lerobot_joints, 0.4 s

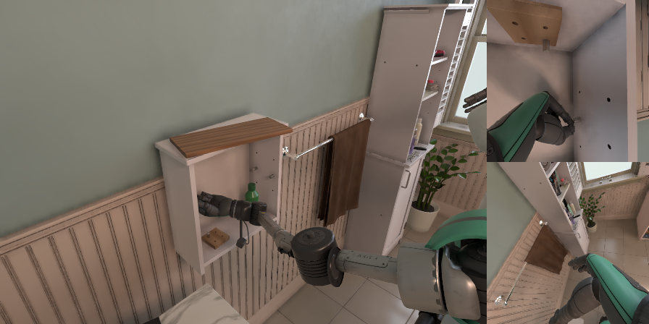R joints 88 142 -41 127 111 -78 105, 244 -487 429, 74 36 -57, 12 -90 -42, 96, tips 15 -12 123, 21 106 124, 4 106 125, -13 107 122, -28 104 102. L joints 70 12 -85 39 -29 -65 -31, 742 283 172, 41 72 55, -82 2 58, 0, tips 14 -40 124, 17 -51 125, 6 -44 69, -10 -41 61, -21 -40 55. Torso joints 325. Camera 47 685 704, 66 -60 -45, -68 -73 -2
{"right_j1.pos": 87.7, "right_j2.pos": 142.0, "right_j3.pos": -41.3, "right_j4.pos": 127.5, "right_j5.pos": 111.5, "right_j6.pos": -78.1, "right_j7.pos": 105.4, "right_grip.pos": 100, "right_thumb_x.pos": 14.9, "right_thumb_y.pos": -12.0, "right_thumb_z.pos": 123.1, "right_index_x.pos": 21.1, "right_index_y.pos": 105.6, "right_index_z.pos": 124.2, "right_middle_x.pos": 3.9, "right_middle_y.pos": 106.3, "right_middle_z.pos": 125.3, "right_ring_x.pos": -12.5, "right_ring_y.pos": 106.7, "right_ring_z.pos": 121.6, "right_little_x.pos": -28.1, "right_little_y.pos": 104.4, "right_little_z.pos": 102.2, "left_j1.pos": 70.1, "left_j2.pos": 12.5, "left_j3.pos": -85.0, "left_j4.pos": 38.6, "left_j5.pos": -28.6, "left_j6.pos": -65.2, "left_j7.pos": -31.0, "left_grip.pos": 0, "left_thumb_x.pos": 14.3, "left_thumb_y.pos": -39.7, "left_thumb_z.pos": 123.9, "left_index_x.pos": 16.7, "left_index_y.pos": -51.0, "left_index_z.pos": 125.4, "left_middle_x.pos": 6.5, "left_middle_y.pos": -44.0, "left_middle_z.pos": 68.7, "left_ring_x.pos": -10.0, "left_ring_y.pos": -41.3, "left_ring_z.pos": 60.8, "left_little_x.pos": -21.5, "left_little_y.pos": -40.0, "left_little_z.pos": 55.3, "t1.pos": 325.4}

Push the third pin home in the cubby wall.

{"right_j1.pos": 87.8, "right_j2.pos": 142.1, "right_j3.pos": -41.5, "right_j4.pos": 127.4, "right_j5.pos": 111.5, "right_j6.pos": -78.1, "right_j7.pos": 105.2, "right_grip.pos": 100, "right_thumb_x.pos": 14.9, "right_thumb_y.pos": -12.0, "right_thumb_z.pos": 123.1, "right_index_x.pos": 21.1, "right_index_y.pos": 105.6, "right_index_z.pos": 124.3, "right_middle_x.pos": 3.9, "right_middle_y.pos": 106.3, "right_middle_z.pos": 125.3, "right_ring_x.pos": -12.6, "right_ring_y.pos": 106.7, "right_ring_z.pos": 121.6, "right_little_x.pos": -28.2, "right_little_y.pos": 104.3, "right_little_z.pos": 102.2, "left_j1.pos": 70.4, "left_j2.pos": 6.9, "left_j3.pos": -84.5, "left_j4.pos": 31.9, "left_j5.pos": -28.7, "left_j6.pos": -65.5, "left_j7.pos": -30.9, "left_grip.pos": 18, "left_thumb_x.pos": 14.6, "left_thumb_y.pos": -24.8, "left_thumb_z.pos": 123.5, "left_index_x.pos": 15.5, "left_index_y.pos": -71.0, "left_index_z.pos": 125.5, "left_middle_x.pos": 6.5, "left_middle_y.pos": -43.9, "left_middle_z.pos": 73.4, "left_ring_x.pos": -10.0, "left_ring_y.pos": -41.2, "left_ring_z.pos": 64.5, "left_little_x.pos": -21.5, "left_little_y.pos": -39.0, "left_little_z.pos": 59.3, "t1.pos": 325.3}
